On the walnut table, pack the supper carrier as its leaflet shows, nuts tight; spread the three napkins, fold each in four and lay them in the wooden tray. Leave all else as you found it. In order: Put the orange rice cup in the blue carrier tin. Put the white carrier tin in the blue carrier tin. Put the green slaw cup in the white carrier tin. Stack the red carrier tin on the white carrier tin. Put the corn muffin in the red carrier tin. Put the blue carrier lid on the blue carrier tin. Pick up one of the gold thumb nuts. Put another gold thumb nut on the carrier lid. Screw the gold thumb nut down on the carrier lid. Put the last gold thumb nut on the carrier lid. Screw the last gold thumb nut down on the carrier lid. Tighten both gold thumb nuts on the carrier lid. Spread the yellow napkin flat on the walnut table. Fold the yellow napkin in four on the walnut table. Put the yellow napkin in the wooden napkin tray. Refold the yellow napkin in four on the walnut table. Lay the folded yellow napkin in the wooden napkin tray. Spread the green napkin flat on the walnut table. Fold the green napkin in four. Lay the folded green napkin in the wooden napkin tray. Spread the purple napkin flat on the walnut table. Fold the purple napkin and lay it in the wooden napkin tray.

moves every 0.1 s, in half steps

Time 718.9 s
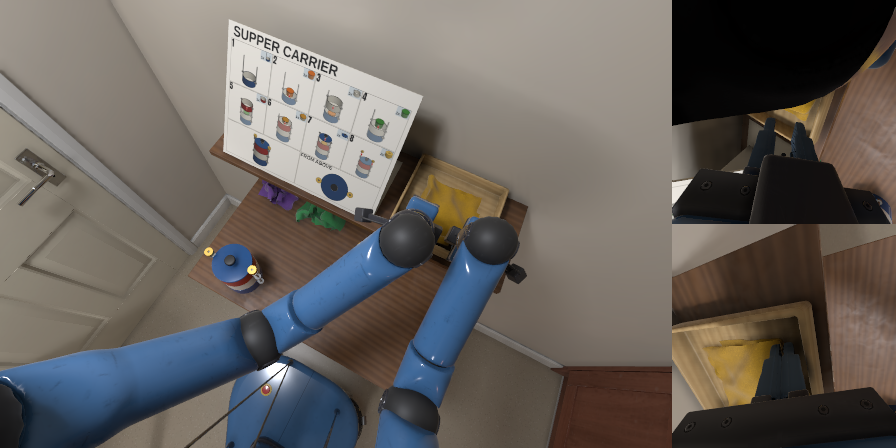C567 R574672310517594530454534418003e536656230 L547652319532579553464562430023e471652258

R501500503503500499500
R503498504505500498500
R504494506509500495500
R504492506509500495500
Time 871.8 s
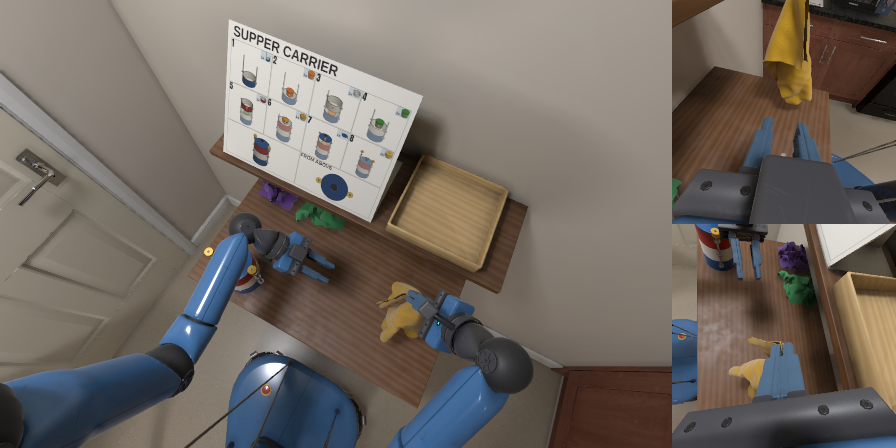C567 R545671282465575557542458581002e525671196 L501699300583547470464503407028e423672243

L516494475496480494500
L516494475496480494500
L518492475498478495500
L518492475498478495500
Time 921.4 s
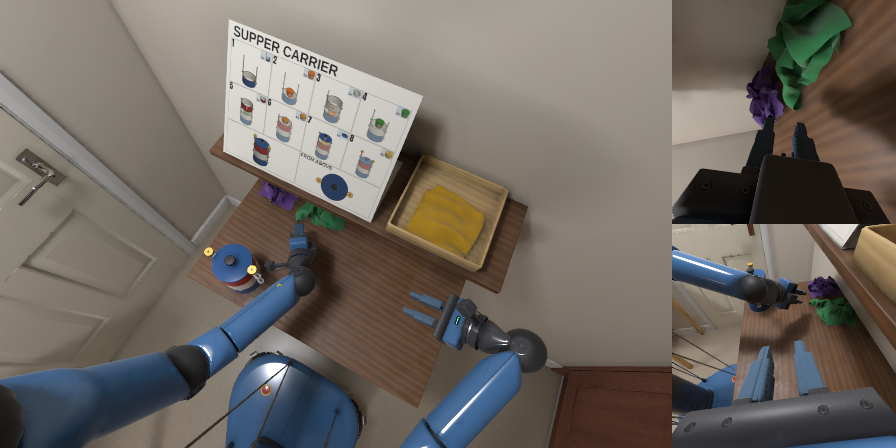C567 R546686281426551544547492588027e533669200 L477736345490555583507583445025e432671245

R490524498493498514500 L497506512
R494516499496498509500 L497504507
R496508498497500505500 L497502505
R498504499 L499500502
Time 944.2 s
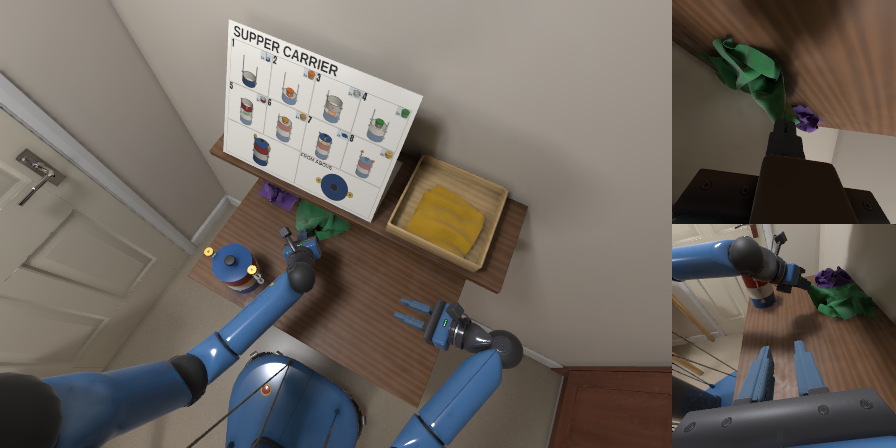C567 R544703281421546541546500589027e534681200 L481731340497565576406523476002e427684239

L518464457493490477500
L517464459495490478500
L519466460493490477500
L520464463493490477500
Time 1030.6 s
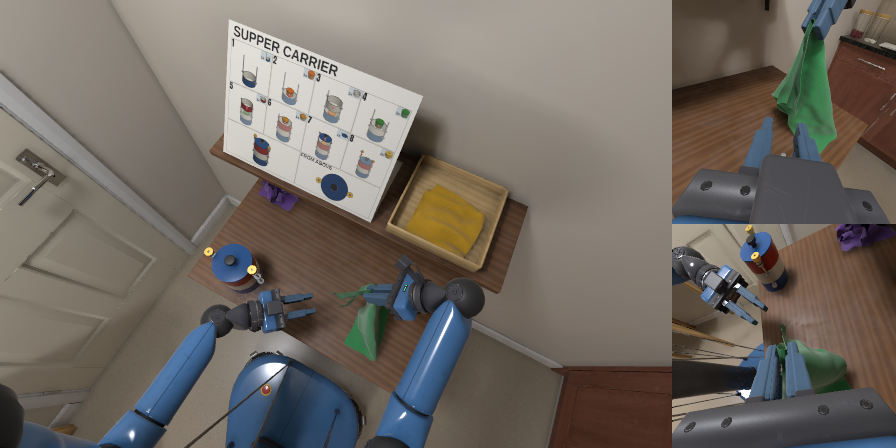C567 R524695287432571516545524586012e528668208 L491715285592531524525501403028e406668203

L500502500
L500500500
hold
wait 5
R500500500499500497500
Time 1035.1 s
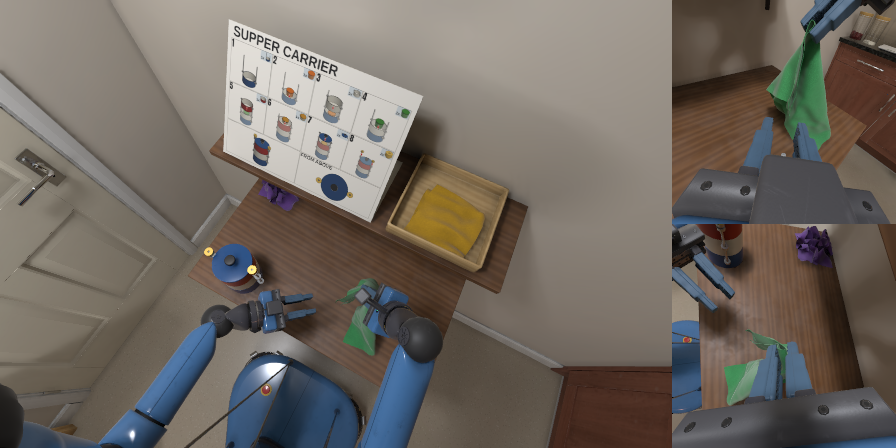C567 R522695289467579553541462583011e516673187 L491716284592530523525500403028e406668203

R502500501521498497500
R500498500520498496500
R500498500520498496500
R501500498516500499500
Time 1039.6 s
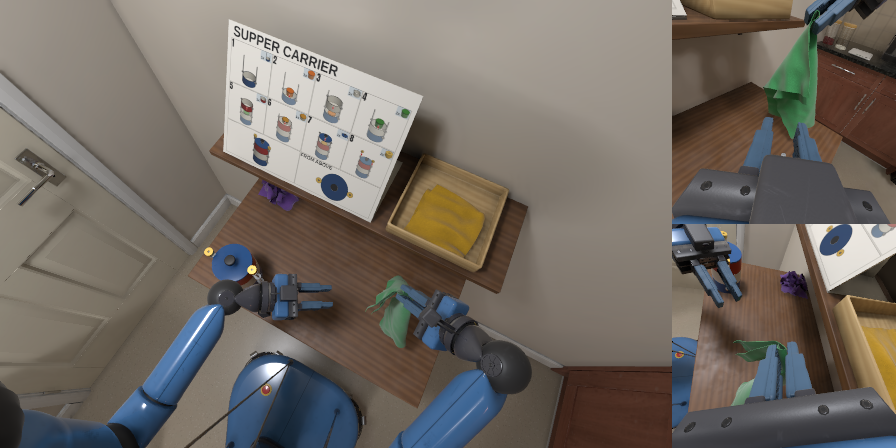C567 R540670284452564561541455579011e524672194 L502693285595531508508500400028e407670211

hold
hold
hold
hold
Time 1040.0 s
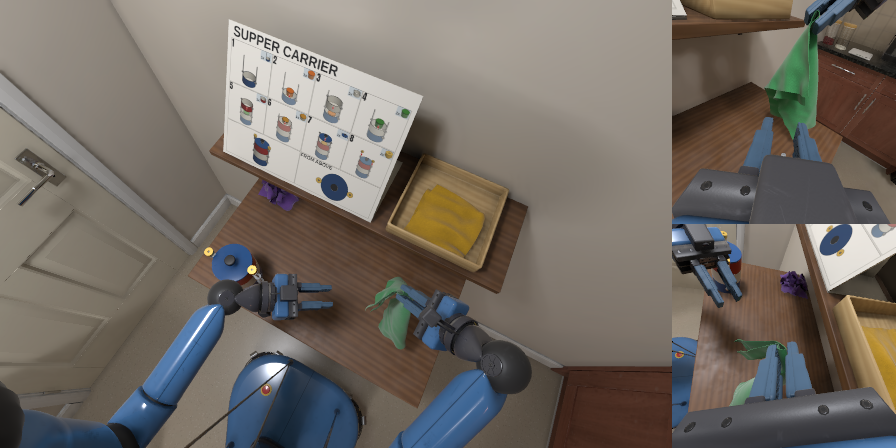C567 R540670284452564561541455579011e524672194 L502693285595531508508500400028e407670211

hold
hold
hold
hold
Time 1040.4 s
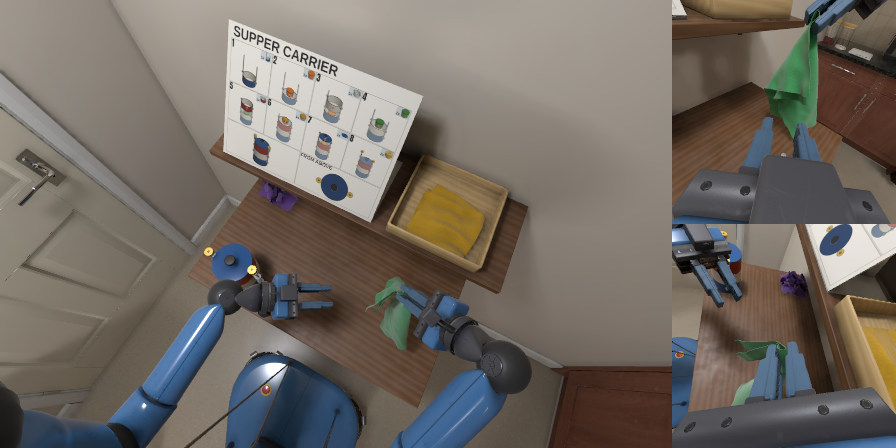C567 R540670284452564561541455579011e524672194 L502693285595531508508500400028e407670211

hold
hold
hold
hold
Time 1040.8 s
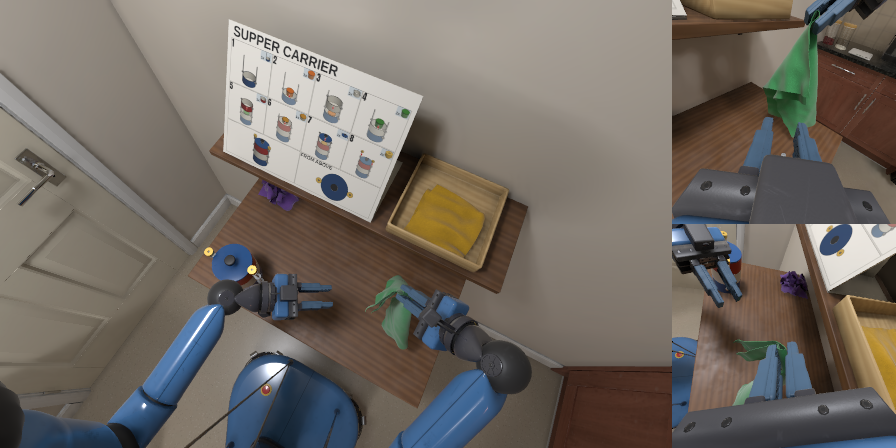C567 R540670284452564561541455579011e524672194 L502693285595531508508500400028e407670211

hold
hold
hold
hold
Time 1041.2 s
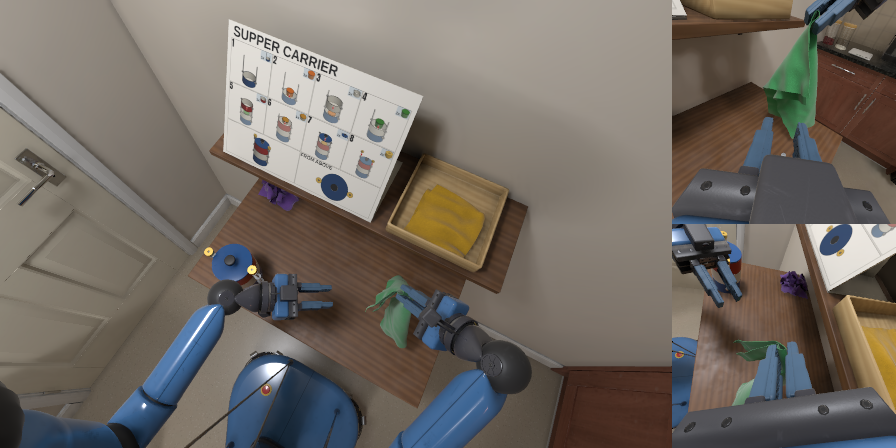C567 R540670284452564561541455579011e524672194 L502693285595531508508500400028e407670211

hold
hold
hold
hold
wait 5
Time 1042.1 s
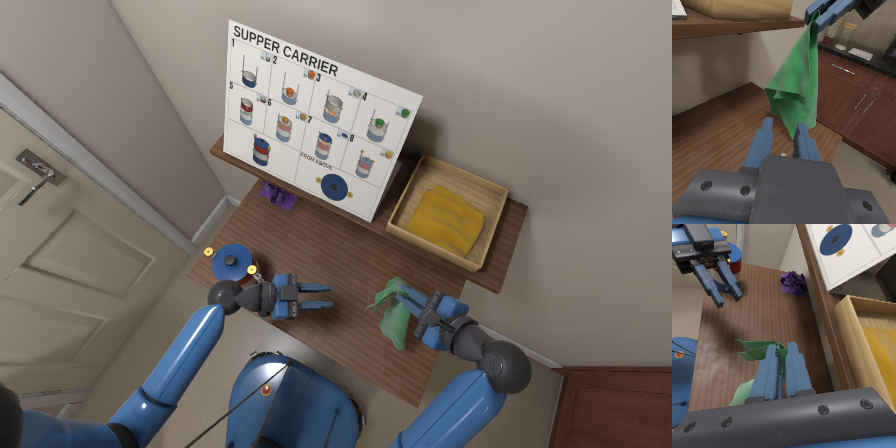C567 R540670284452564561541455579011e524672194 L502693285595531508508500400028e407670211

hold
hold
hold
hold
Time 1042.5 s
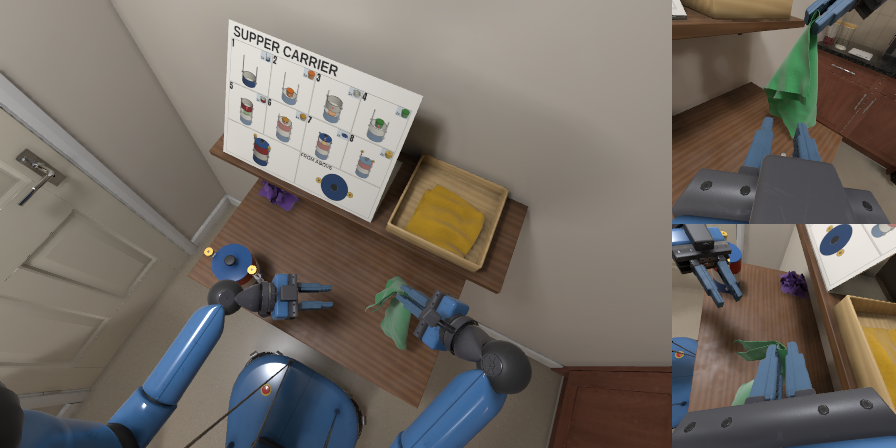C567 R540670284452564561541455579011e524672194 L502693285595531508508500400028e407670211

hold
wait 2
L504500497
L509502495501496498500
L515504492500492500500
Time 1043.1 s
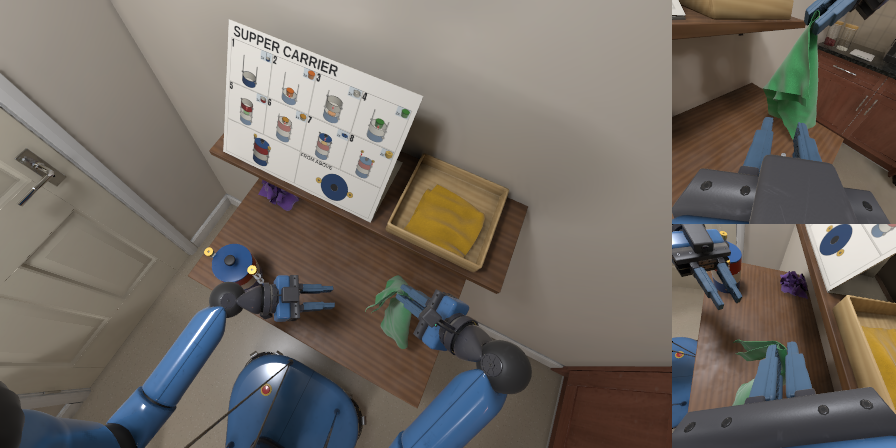C567 R540670284452564561541455579011e524672194 L503694284595530510510500401028e407670211

L519504487500488500500
L523504484500488500500
L524506482500486500500
L523506484500486500500
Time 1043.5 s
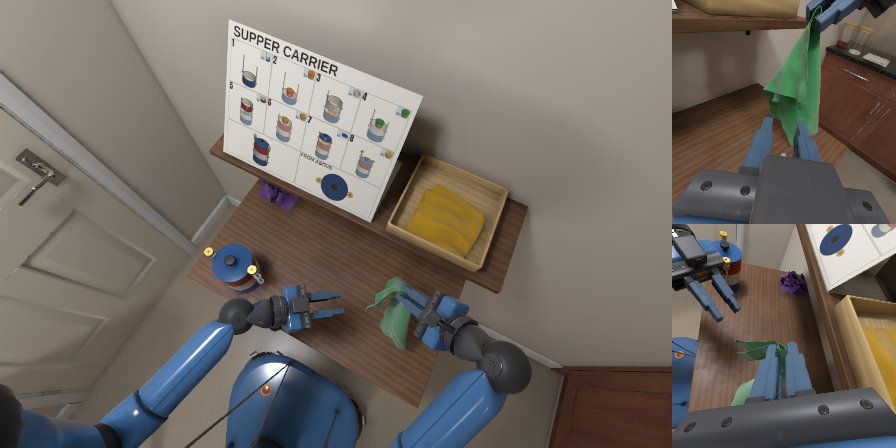C567 R540670284452564561541455579011e524672194 L508695282593531518519500402028e401669211

L523506484500486500500
L523508484500486500500
L523508484500486500497
L525506485500486500500
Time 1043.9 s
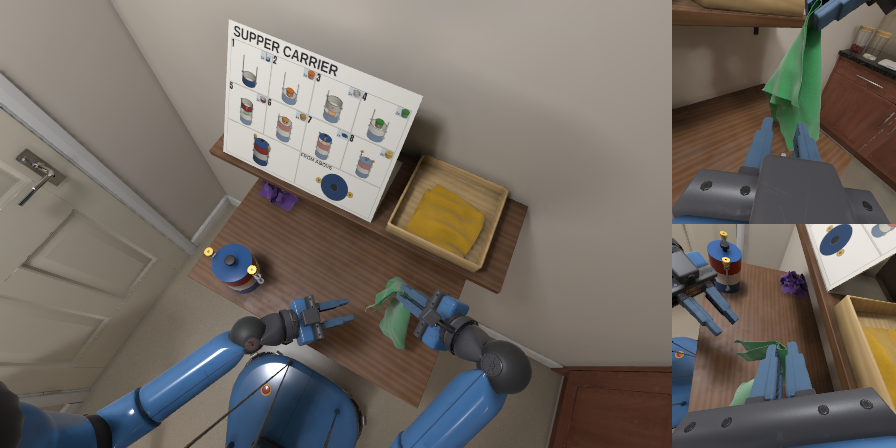C567 R540670284452564561541455579011e524672194 L514697278591531529531500405028e396669214

L525506485500486500500
L522506486500488500500
L519504487500488500500
L519504491500490500500
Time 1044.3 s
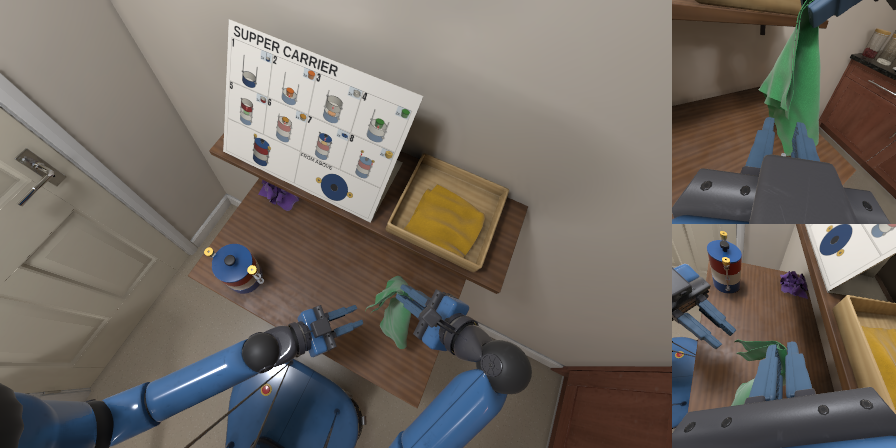C567 R540670284452564561541455579011e524672194 L519698275588530537539500408025e395669220

L521504497500494500500
L521506503
L519508507500498500500
L520506509
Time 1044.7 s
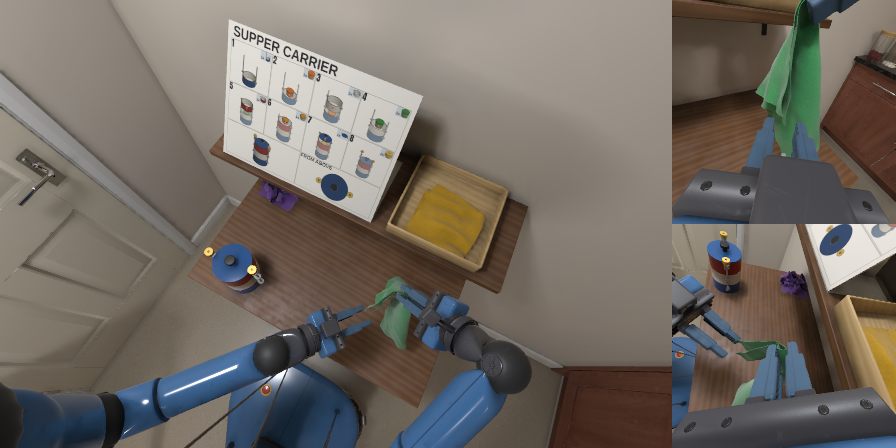C567 R540670284452564561541455579011e524672194 L523699276587530540541500409025e398670223

L520506509
L518506508
L518508508
L518506508
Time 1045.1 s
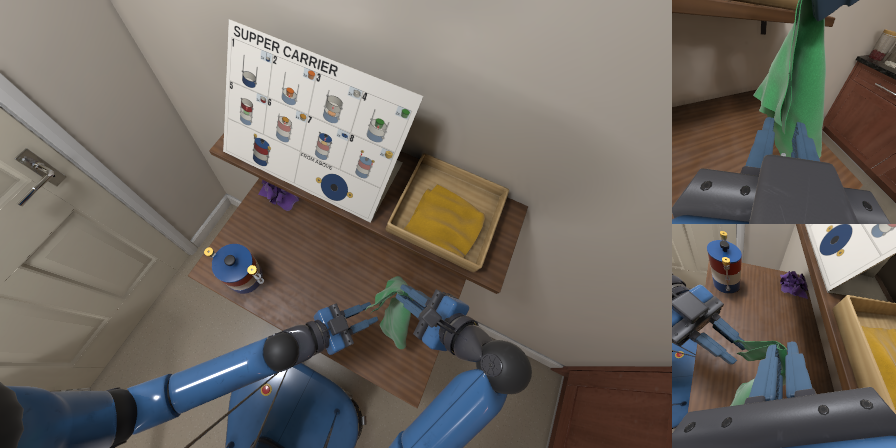C567 R540670284452564561541455579011e524672194 L528701278587530539541500409025e403671224

L518504508
L514504507
L509504504
L504502502
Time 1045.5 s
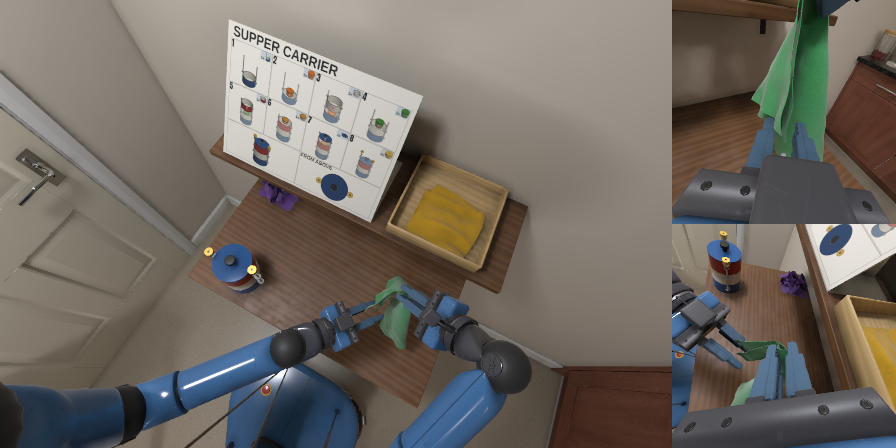C567 R540670284452564561541455579011e524672194 L530702279587530539541500409025e406672226

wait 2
L500498500500500500495
hold
L502496501500500500493
hold
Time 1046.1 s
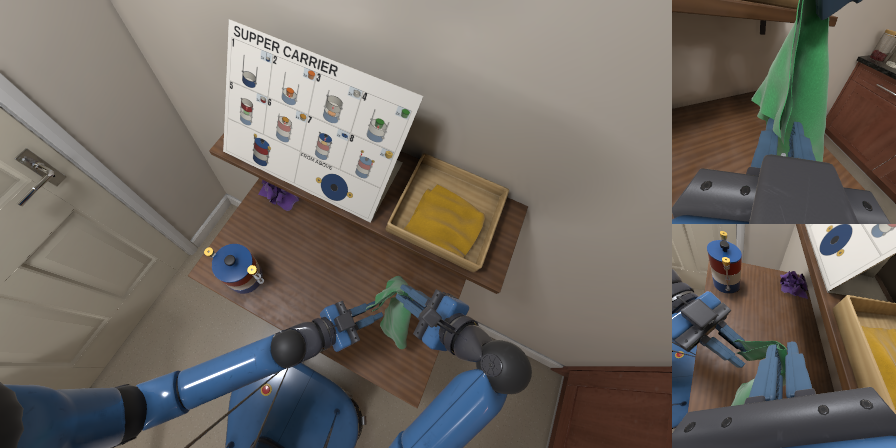C567 R540670284452564561541455579011e524672194 L531701279587530539541500409018e407672226

L500498500500500500493
hold
L500498500500500500496
hold
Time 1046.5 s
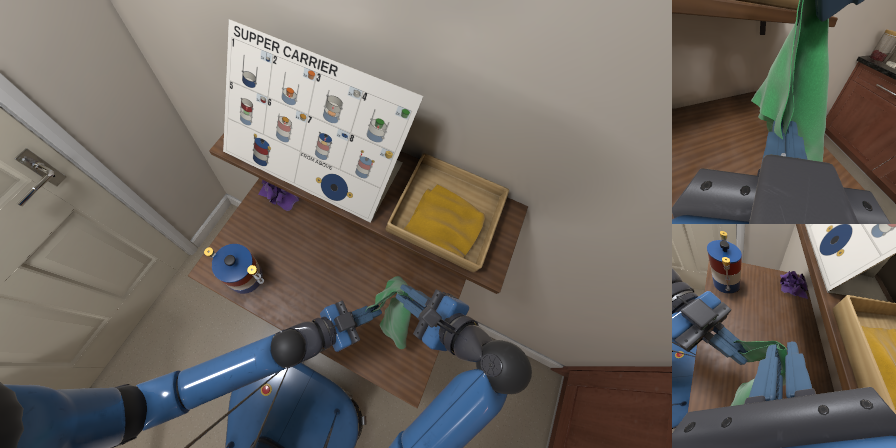C567 R540670284452564561541455579011e524672194 L531701279587530539541500409005e407672226

L501498498500500500497
hold
L498500499500500500505
hold
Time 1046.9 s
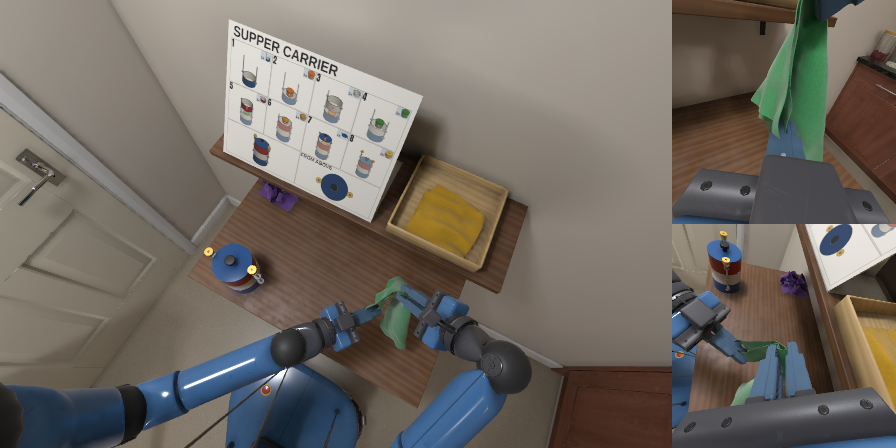C567 R540670284452564561541455579011e524672194 L531701279587530539541500409002e407672226

L500500500500500500497
hold
hold
hold
L500500500500500500504
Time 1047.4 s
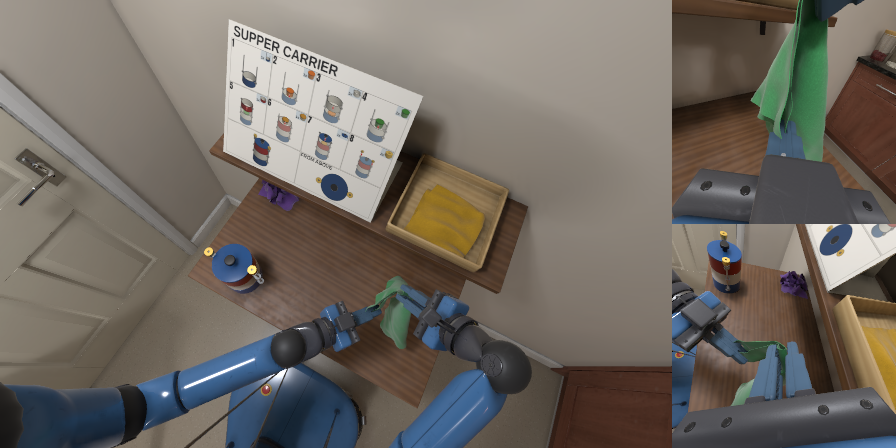C567 R540670284452564561541455579011e524672194 L531701279587530539541500409002e407672226

L500500500500500500504
hold
hold
hold
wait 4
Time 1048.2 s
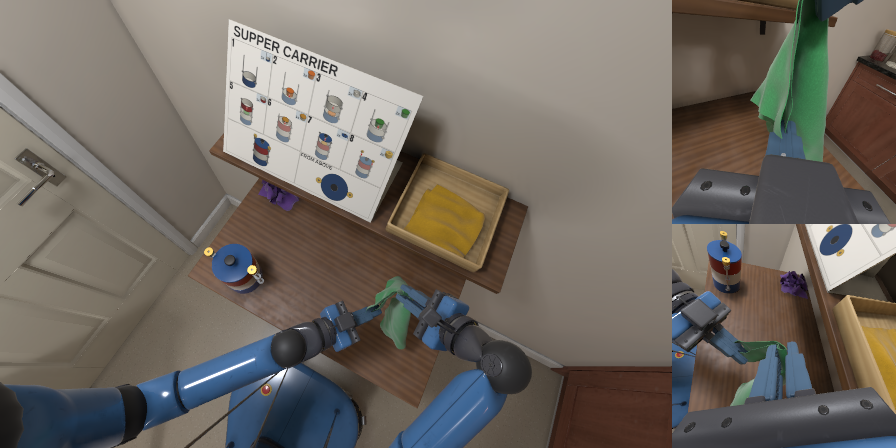C567 R540670284452564561541455579011e524672194 L531701279587530539541500409002e407672226

L497498501502502501500
R500500500501500503500 L497496501504504502500
L496494503507506503500
L493494506512510508500
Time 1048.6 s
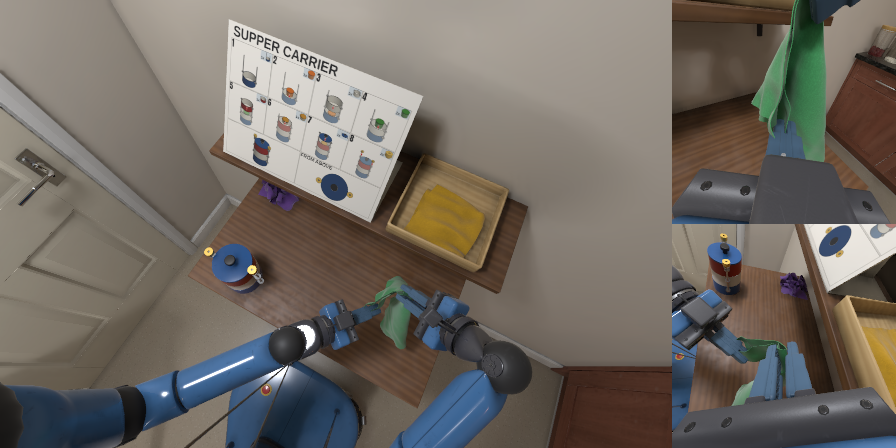C567 R540670284452563561541455579011e524672193 L530700280587531537538505408002e406672225

R500498500502498501500 L490492507517514510500
L489490508519516511500
R500500500503498504500 L489490510521518512500
L489490510524518511500
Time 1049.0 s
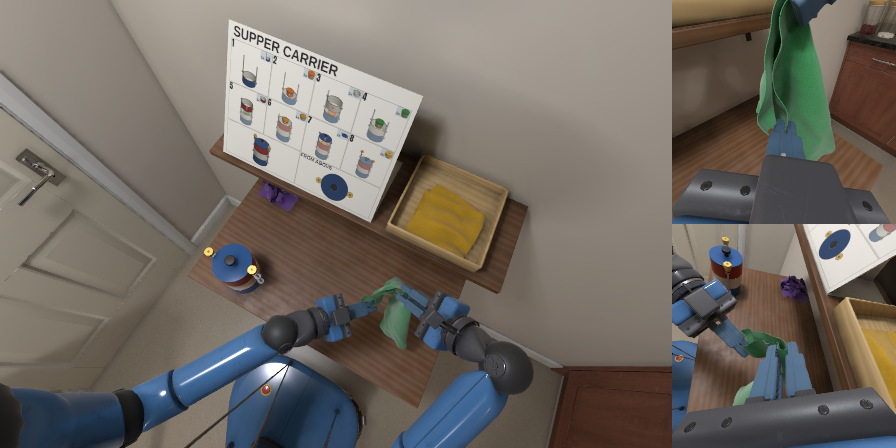C567 R540670284450561561541454579011e524672193 L528698282589533531525521406002e406672224

R501500498503498504500 L489490508524518511500
L489488508523518513500
R498500499501498503500 L489488510523518513500
R498500499501498503500 L489490510522518510500
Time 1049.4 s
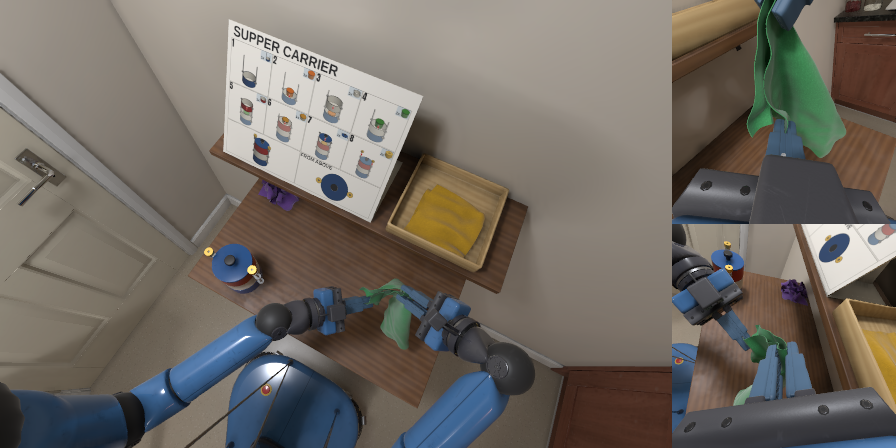C567 R540670284448559561541454579011e524672193 L525696284590537525509539408002e407672223

R500498500504498502500 L489490510522518510500
R499498502504498502500 L489490510523518513500
R499500502503498504500 L489490510523518513500
R499500502505496504500 L487490509523518513500
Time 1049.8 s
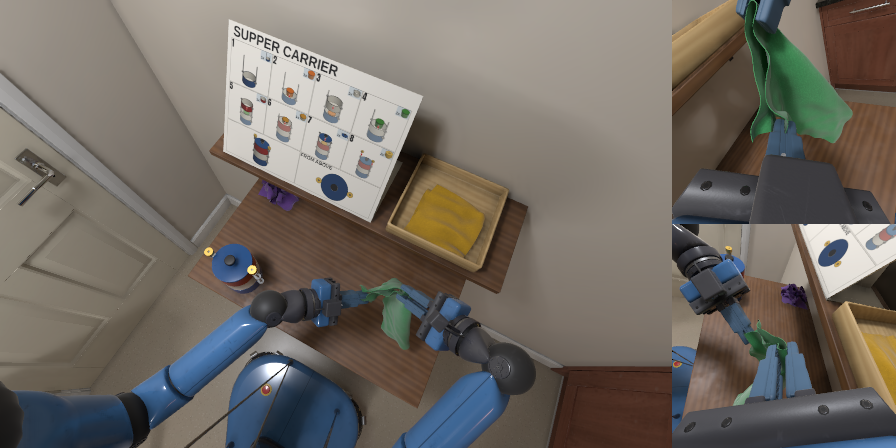C567 R540670284445556562541453578011e525672193 L522694286589541519493554416002e409672223

R496502503506496505500 L487490509523518513500
R496502503506496505500 L489490510521518512500
R496502505506496505500 L489490510521518512500
R496500505506496507500 L488488512521516512500
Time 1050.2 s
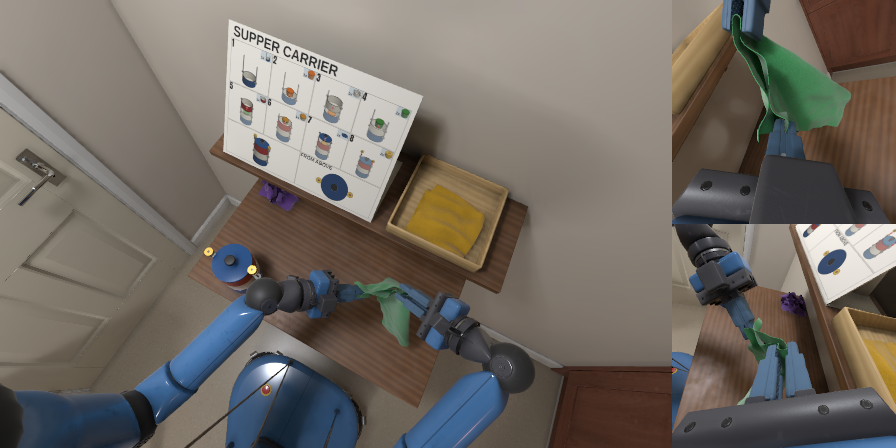C567 R539671285441551563540451577011e525672193 L520692288587547514476566428002e411672224

R496502505506496507500 L488484512518510513500
R496502505506494505500 L489480515515504516500
R494502504506494505500 L489476515512498517500
R494500504508496506500 L489474515510492516500
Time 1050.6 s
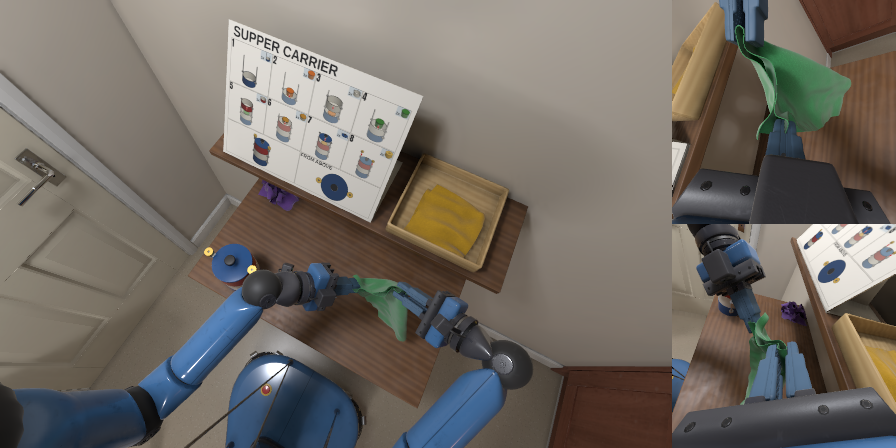C567 R538671286436545563539449576011e525672193 L517687291582555518467570436002e414673226

R496500505508496506500 L491470515508486517500
R496500505506496505500 L490468517506484516500
R493502506506494507500 L489468519506482516500
R490500507506494505500 L489468519507482519500
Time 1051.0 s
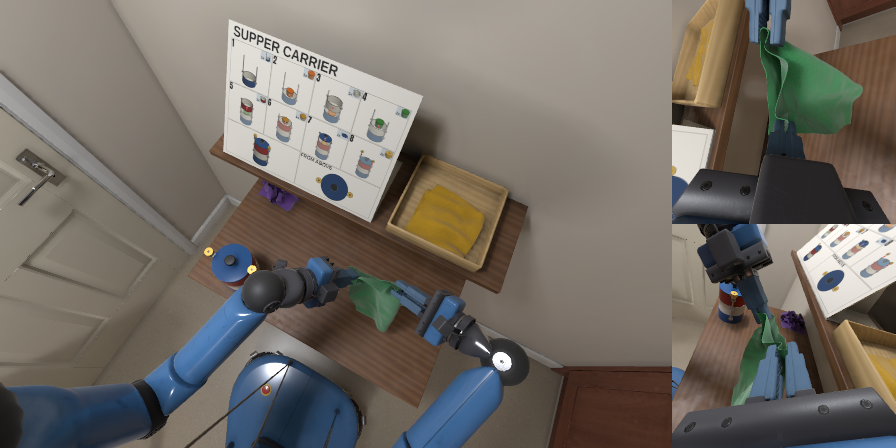C567 R537672287433539563539447575011e525672193 L515681295573562529467569436002e416673229

R492500507506494505500 L490466517507484519500
R492500507506494505500 L488466516505484518500
R490498507506496505500 L488466516506482516500
R490498507506496505500 L491466515507482514500
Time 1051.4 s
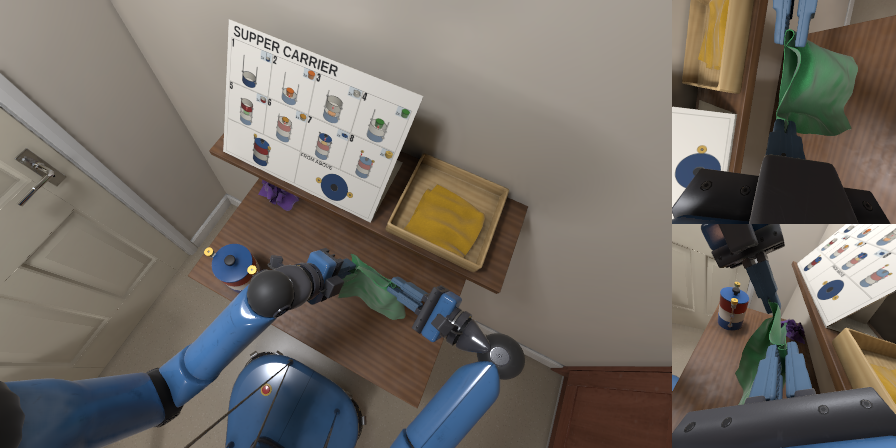C567 R535672289428533562538445574011e526671194 L512673299558570542467567434002e422673233

R490500507506494507500 L494466513508484515500
R490500507506494507500 L495464511508486515500
R493500506505496504500 L498464510507486512500
R496500505505498504500 L500464509507486512500
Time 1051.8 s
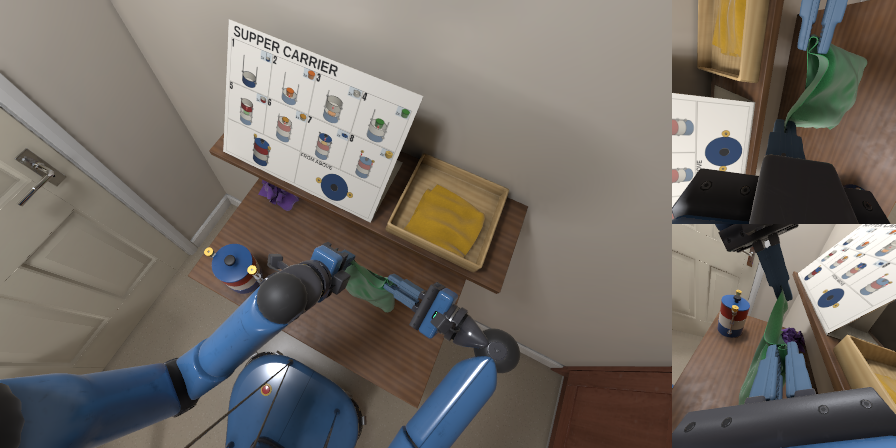C567 R533672290425527560538443573011e526671195 L511665301545572552467568435002e430672238

R496500503504498502500 L501462507509486513500
R496500500502498501500 L501462507510486511500
L501464507510488511500
L501466507508488511500
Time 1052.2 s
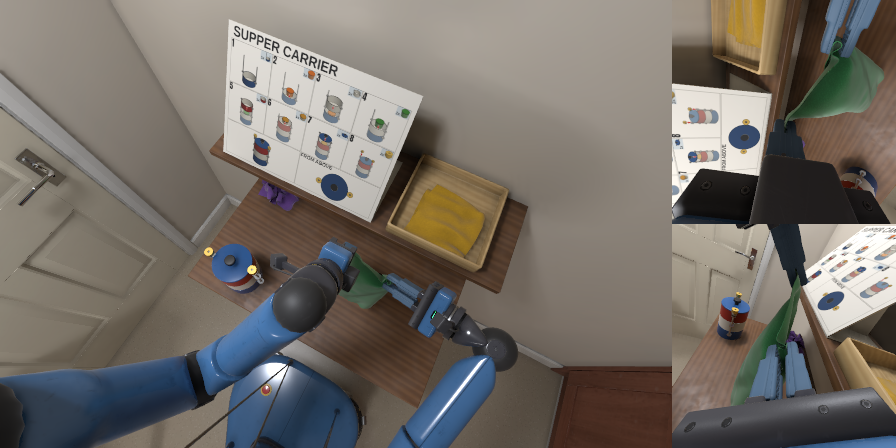C567 R532672291424526560538443573011e526671195 L511657303533572562467570436002e439670241

L502470505507490510500
L502476505506492507500
L501482503505494504500
L499488502503496504500
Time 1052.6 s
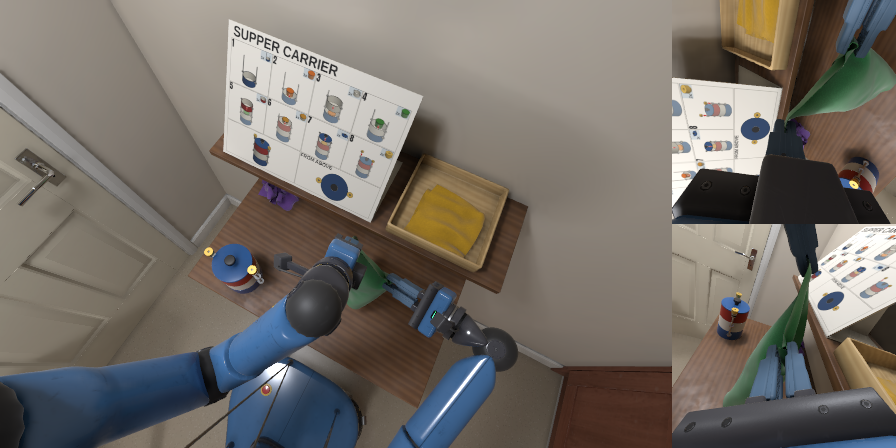C567 R532672291424525560538443573011e526671195 L512652304526571566468571437002e446668243

R500500500
R500500500500500500492
R500498500500500500496
hold
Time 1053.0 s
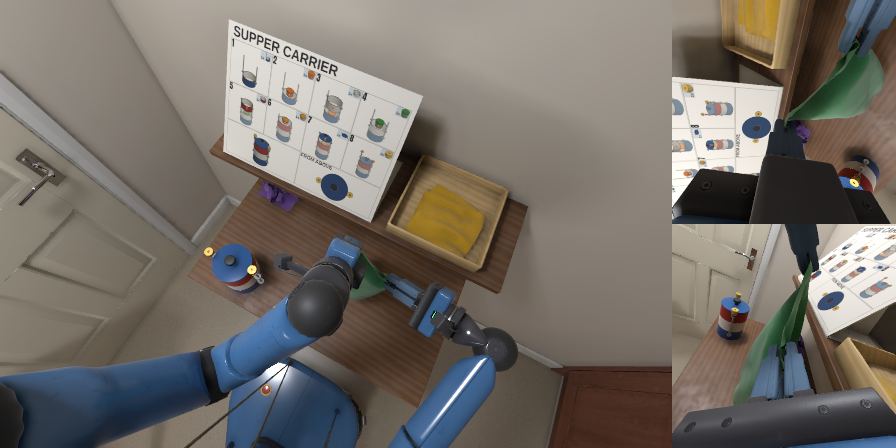C567 R532672291424525560538443573002e526671195 L512652304525571566468571437002e446668243

R500500500
R500500500500500500497
hold
hold
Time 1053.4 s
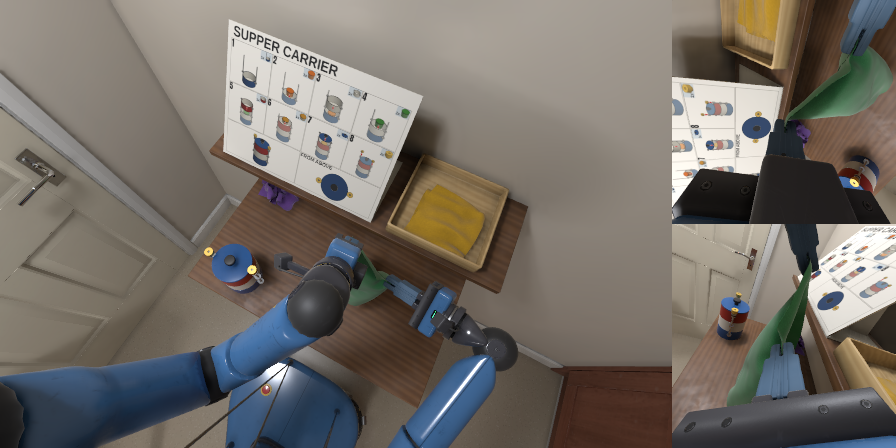C567 R532672291424525560538443573002e526671196 L512652304525571566467570437002e446668243

hold
hold
hold
hold
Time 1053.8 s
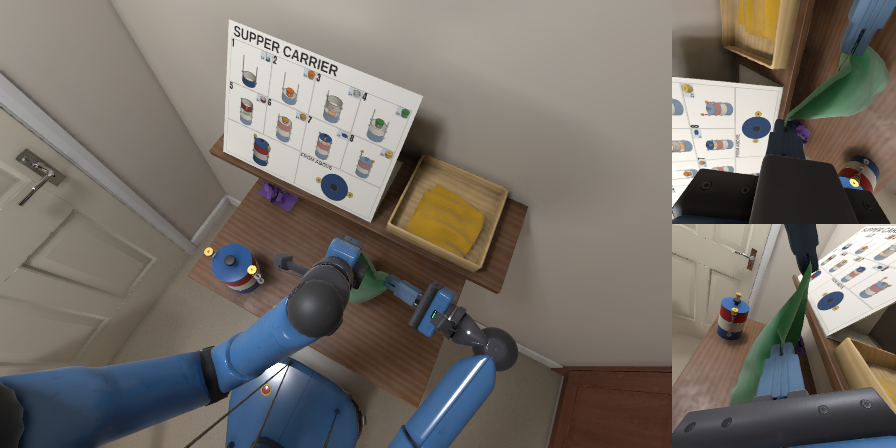C567 R532672291424525560538443573002e526671195 L512652304525571566467570437002e446668243

hold
hold
hold
hold
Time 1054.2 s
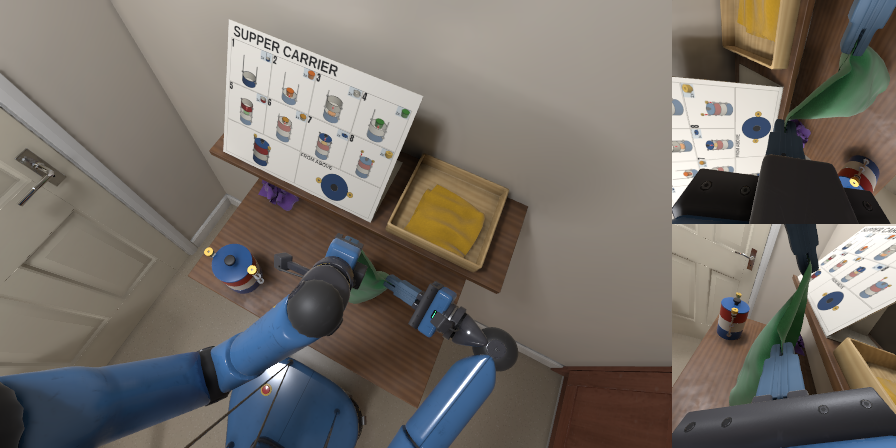C567 R532672291424525560538443573002e526671195 L512652304525571566467570437002e446668243

hold
hold
hold
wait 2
R500500500500500500510
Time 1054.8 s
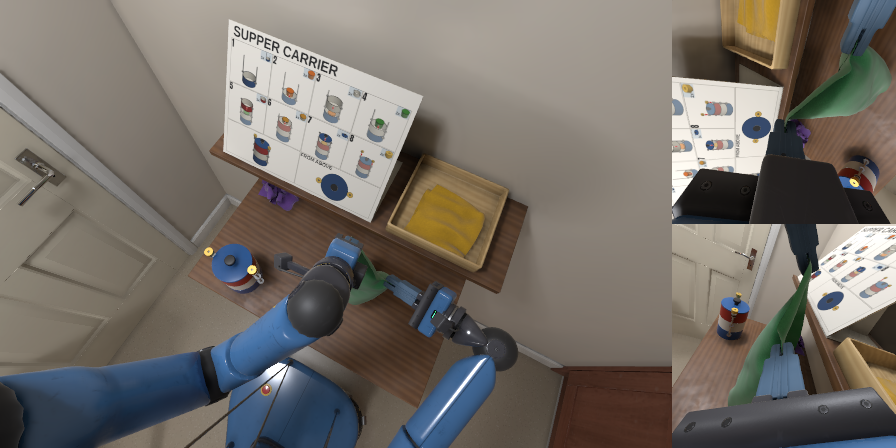C567 R532672291424525560538443573002e526671195 L512652304525571566467570437002e446668243

R500500500500500500507
hold
hold
R500500500500500500507
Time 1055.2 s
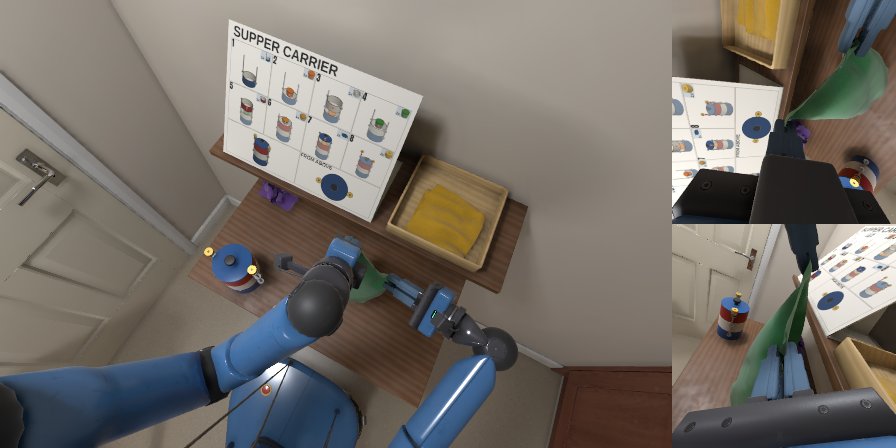C567 R532672291424525560538443573008e526671196 L512652304525571566468571437002e446668243

hold
hold
hold
R499498497500500500509
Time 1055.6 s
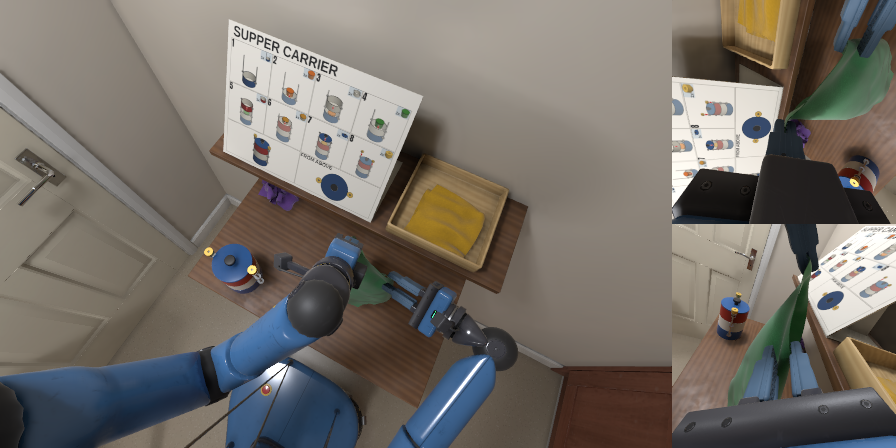C567 R532672291424525560538443573026e526671196 L512652304525571566468571437002e446668243

R502500496501500498500
R505502494
R510504489501502498500
R514506484500502496500
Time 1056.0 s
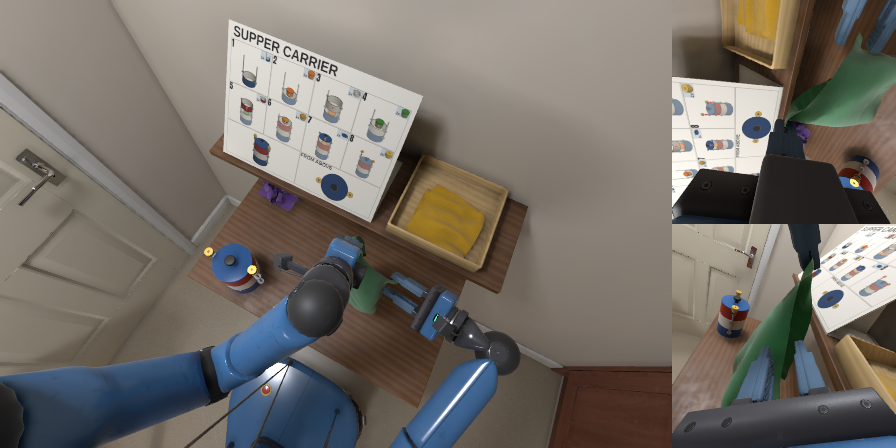C567 R534672289425526561538442572028e526671195 L512652304525571566468570437002e446668243

R517508482501502494500
R519508478503502495500
R519510478502504496500
R518510480499504497500
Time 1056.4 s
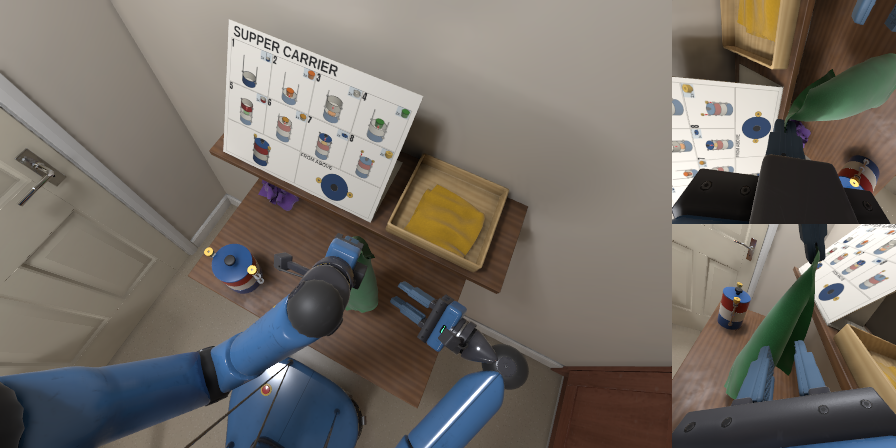C567 R538675284427528562537440571028e525672192 L512652304525571566468571437002e446668243

R517514482496506500500
R514520484493508506500
R510528487488512512500
R507530490484514515500
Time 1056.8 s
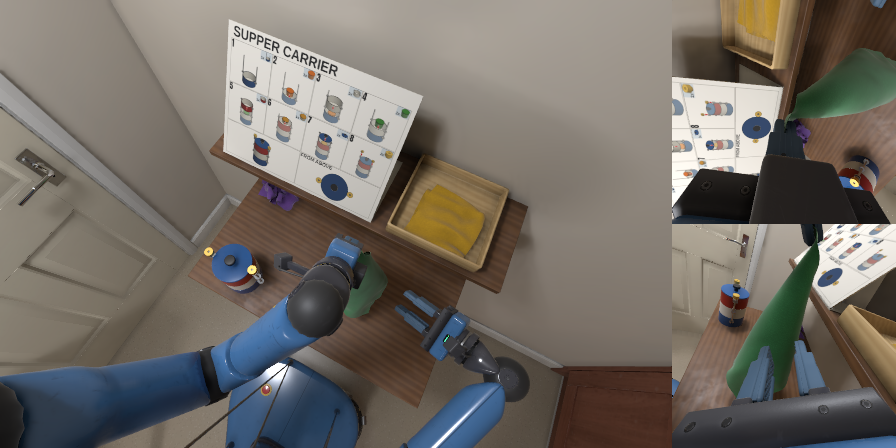C567 R541679281430529565544446572028e524672190 L512652304525571566468570437002e446668243

R504532491481516518500
R504534491480516519500
R504534491483516518500
R504534491483516518500
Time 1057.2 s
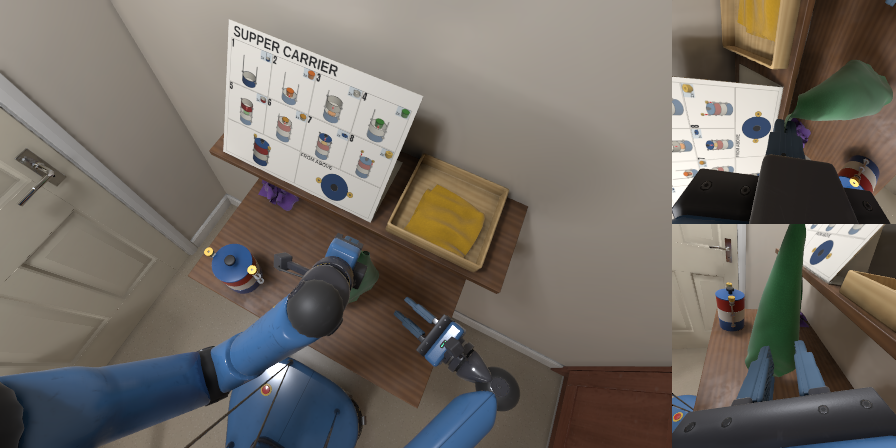C567 R542687279434529570561466571028e520673187 L512652304525571566468571437002e446668243

R506534492482516520500
R507534490480516519500
R505534489480516519500
R504534491483516518500
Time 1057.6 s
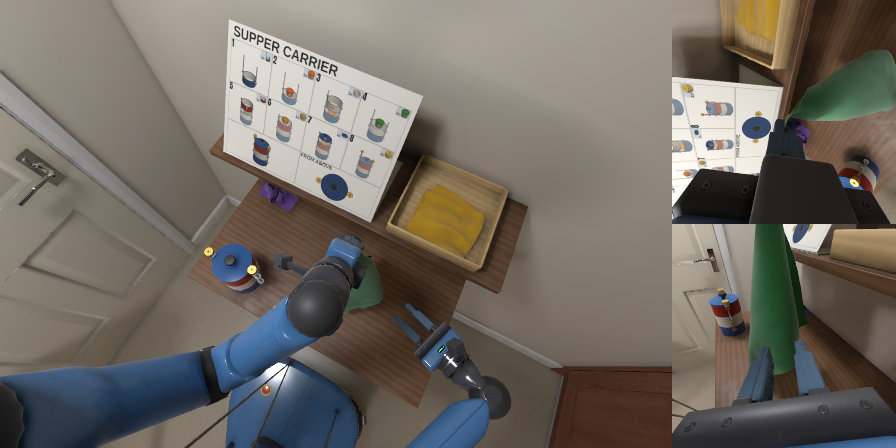C567 R544695277439530573573486567028e518673184 L512652304525571566468570437002e446668243

R503530493483514517500
R503526493485512513500
R503518495489510508500
R502510496495506506500
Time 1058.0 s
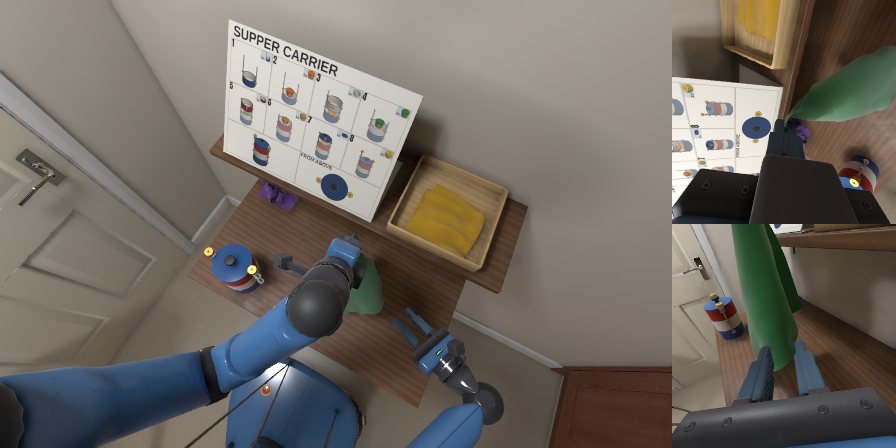C567 R544700276442531575579499561028e516673182 L512652304525571566468571437002e446668243

R501504498
hold
hold
R500500500
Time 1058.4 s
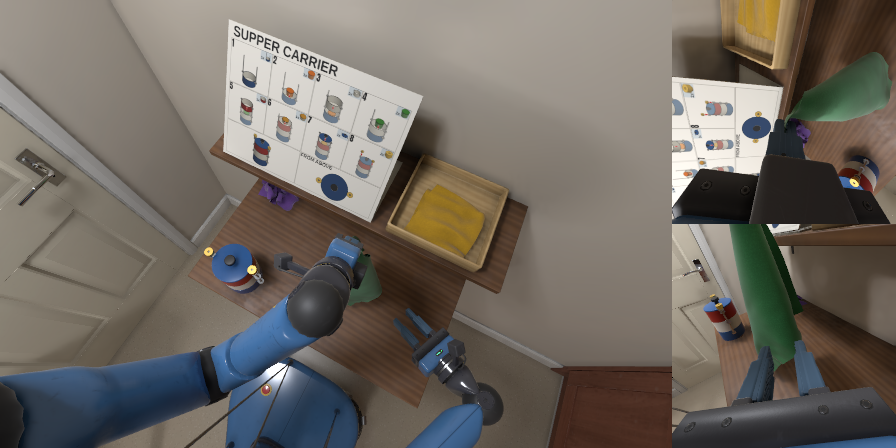C567 R544700276442531575579500561028e516673182 L512652304525571566468571437002e446668243

hold
hold
hold
hold
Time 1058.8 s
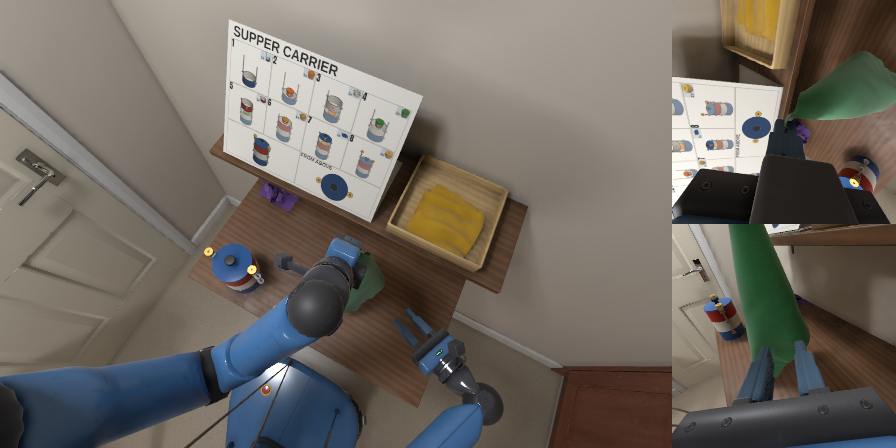C567 R544700276442531575579500561028e516673182 L512652304525571566468571437002e446668243

hold
hold
hold
hold
